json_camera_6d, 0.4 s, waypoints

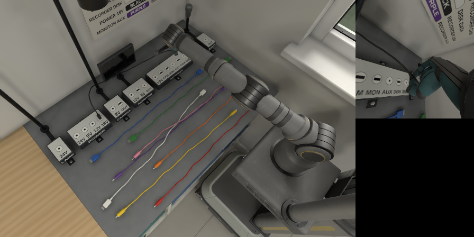R -9 -291 965, 19 40 90, -17 -89 43, 3, tips 15 27 90, 15 47 92, 6 37 55. Base. Camera 1655, 5 -44 -90
{"arm": {"position": [-0.009, -0.291, 0.965], "rotation": [-0.968, 0.231, 0.100, -0.168, -0.889, 0.427], "gripper": 0.003, "thumb": [0.015, 0.027, 0.090], "index": [0.015, 0.047, 0.092], "middle": [0.006, 0.037, 0.055]}, "base": [0.000, 0.000, 0.000]}

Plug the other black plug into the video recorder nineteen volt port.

{"arm": {"position": [-0.009, -0.293, 0.963], "rotation": [-0.968, 0.231, 0.101, -0.168, -0.888, 0.428], "gripper": 0.000, "thumb": [0.015, 0.030, 0.089], "index": [0.016, 0.044, 0.090], "middle": [0.006, 0.037, 0.056]}, "base": [0.000, 0.000, 0.000]}
